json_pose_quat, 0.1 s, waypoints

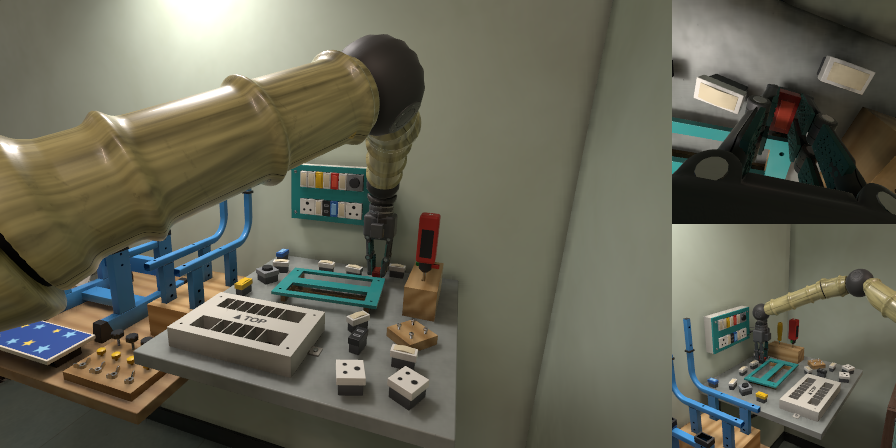R 953 -232 43, 0 0 -100, 20 -98 0, 22. Base. Camera 103 -576 394, 84 48 -25, 50 -87 3
{"arm": {"position": [0.953, -0.232, 0.043], "rotation": [0.001, 0.995, 0.100, 0.000], "gripper": 0.022}, "base": [0.000, 0.000, 0.000]}

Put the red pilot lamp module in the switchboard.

{"arm": {"position": [0.926, -0.224, 0.102], "rotation": [-0.002, 0.996, 0.093, -0.002], "gripper": 0.013}}
